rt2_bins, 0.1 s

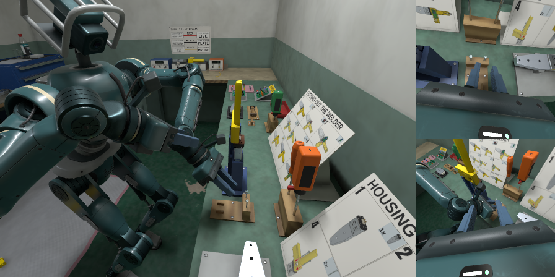R 478 -216 325, 43 73 -54, 86 -50 0, 44. L 566 -121 114, 71 0 -70, -1 -100 0, 24. Base. Camera 651 -580 552, -27 82 -50, 95 30 -3

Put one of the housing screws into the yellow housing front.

0 128 128 128 128 128 128 153 129 128 127 128 128 128 199 128 128 128
